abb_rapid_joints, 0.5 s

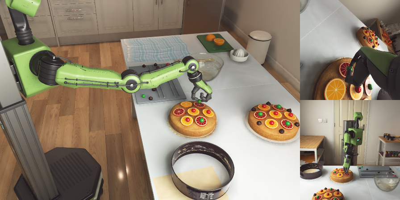R joints 68 33 36 -82 12, 634 -539 79, -22 4 -97, 72 -67 -19, 6, tips 18 31 107, 18 61 108, 6 43 67, -10 41 60. Torso joints 537. Base. Camera -259 -1182 907, 52 60 -61, 75 -66 0
MoveAbsJ [67.6,32.8,35.8,-82.3,11.6], vmax, fine, tool0;
g_MoveTo 6.3;
Set_thumb [17.7,30.8,107.0];
Set_index [17.9,60.9,108.1];
Set_middle [6.3,43.3,66.8];
Set_ring [-9.9,41.4,59.8];
Set_torso [537.5];
Set_base [0.0,0.0,0.0];

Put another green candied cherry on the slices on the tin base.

MoveAbsJ [66.9,32.6,33.7,-79.5,12.7], vmax, fine, tool0;
g_MoveTo 2.2;
Set_thumb [17.6,33.0,105.5];
Set_index [19.0,57.5,106.8];
Set_middle [6.2,43.3,66.7];
Set_ring [-9.9,41.4,59.7];
